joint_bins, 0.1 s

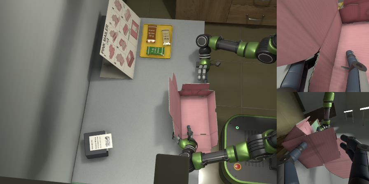R joints 21 6 69 47 -104 -102, 448 -135 112, 4 100 5, 24 -6 97, 90, tips 0 -53 145, 12 54 147, -12 54 147. L joints 12 14 57 51 -98 -29, 565 113 42, 50 -76 -41, -86 -37 -36, 52, tips 0 73 146, 12 -1 138, -12 9 131. Torso joints 697. Base. Camera 595 726 1831, 10 -41 -91, -99 -11 -6

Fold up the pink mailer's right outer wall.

128 128 128 128 128 128 181 128 128 128 128 128 128 128 128 128 129 124 132 131 132 132 113 128 128 128 128 128 128 128 129 128 128 128 128 128
